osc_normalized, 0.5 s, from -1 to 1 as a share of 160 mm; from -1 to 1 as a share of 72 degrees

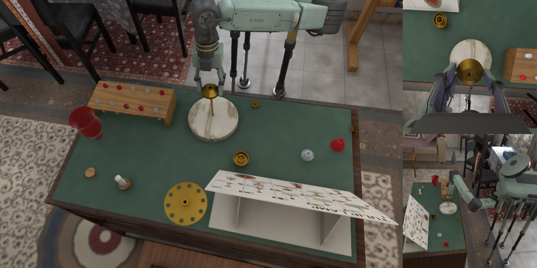R 692 -35 209, 16 6 -98, 22 -98 -2, 56. Base. Camera 1199 203 920, -41 -25 -88, -37 93 -9

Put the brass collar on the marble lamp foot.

[0.001, 0.000, -0.045, 0.000, 0.000, 0.000, 0.21, 0.000, 0.000, 0.000]
